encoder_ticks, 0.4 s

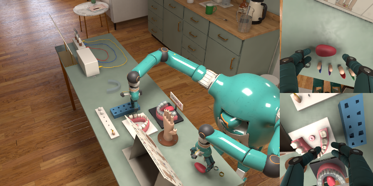R joints -20 105 46 97 104 -89 137, 409 -513 939, 1 0 -100, -56 -83 0, 25, tips 0 -22 146, 12 20 147, -12 21 147. L joints 111 40 -73 106 -88 91 -4, 429 -5 883, 0 0 -100, -8 -100 0, 83, tips 0 51 146, 12 -48 147, -12 -48 147. Torso joints 400. Base. Camera 1205 396 2039, -53 -57 -63, -71 70 -4
1822,3248,2568,3149,3231,1041,3608,25,0,-22,146,12,20,147,-12,21,147,3307,2500,1222,3254,1044,3078,2003,83,0,51,146,12,-48,147,-12,-48,147,400,0,0,2048

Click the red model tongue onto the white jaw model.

1835,3233,2587,3151,3224,1003,3607,26,0,-22,146,12,19,147,-12,21,147,3304,2499,1219,3254,1039,3075,2004,69,0,45,146,12,-43,147,-12,-43,147,400,0,0,2048
